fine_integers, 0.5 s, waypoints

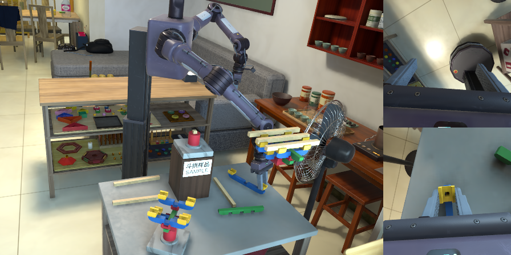R 569 -350 45, 20 -15 -97, -58 -81 1, 27. L 398 332 247, 0 0 -100, 0 -100 0, 110. Base. Camera 349 -1644 854, -9 91 -41, 98 14 10
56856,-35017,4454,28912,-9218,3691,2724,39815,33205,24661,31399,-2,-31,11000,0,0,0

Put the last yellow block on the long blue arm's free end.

56802,-35040,4198,28918,-9216,3702,3824,39779,33178,24681,31397,-3,-36,11000,-2,-1,-2
